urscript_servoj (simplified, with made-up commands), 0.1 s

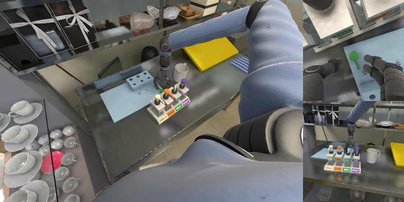R joints 100 52 -124 103 -63 0 61, 718 -395 93, -1 0 -100, 20 98 0, 57, tips 0 -40 176, 15 39 178, -15 39 178. Torso joints 850. Head -24 53. Camera 126 -37 807, 54 -24 -80, -40 -92 0
servoj([1.7415, 0.9001, -2.1643, 1.8040, -1.1061, -0.0010, 1.0725])
rq_move(160)
set_thumb([0.000, -0.040, 0.176])
set_index([0.015, 0.039, 0.178])
set_middle([-0.015, 0.039, 0.178])
set_torso([0.850])
set_head([-0.4108, 0.9293])

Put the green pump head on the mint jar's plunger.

servoj([1.6886, 0.9094, -2.1214, 1.7920, -1.1080, -0.0338, 1.0545])
rq_move(159)
set_thumb([0.000, -0.041, 0.176])
set_torso([0.849])
set_head([-0.4104, 0.9282])
